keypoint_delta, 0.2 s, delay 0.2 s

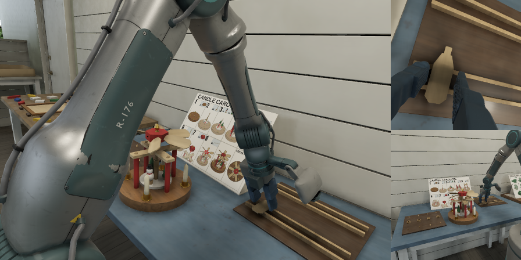R 250 401 587, 39 91 15, 62 -15 -77, 43. Base. Camera 442, 2 31 95, 100 -7 0

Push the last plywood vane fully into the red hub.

R508471532504512455445512429 B500500500
